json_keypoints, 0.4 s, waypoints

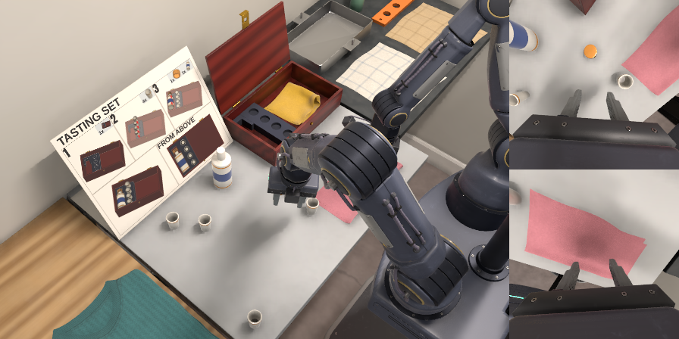R 322 -81 56, 0 -1 -100, 43 -90 0, 56. L 417 159 81, 12 -6 -99, -81 -58 -7, 47. Base. Camera 23 764 1149, 39 -47 -80, -76 -64 1
{"right": {"points": [322.3, -80.4, 176.2, 305.9, -46.7, 56.0, 338.4, -115.5, 56.4]}, "left": {"points": [402.1, 166.0, 199.4, 389.9, 139.5, 78.3, 444.2, 178.2, 82.8]}, "base": [0.0, 0.0, 0.000]}

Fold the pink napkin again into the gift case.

{"right": {"points": [337.9, -56.2, 162.1, 338.5, -16.9, 42.1, 337.5, -96.0, 42.2]}, "left": {"points": [464.5, 234.8, 198.4, 469.1, 199.2, 78.6, 508.0, 258.1, 83.5]}, "base": [0.0, -0.1, 0.000]}
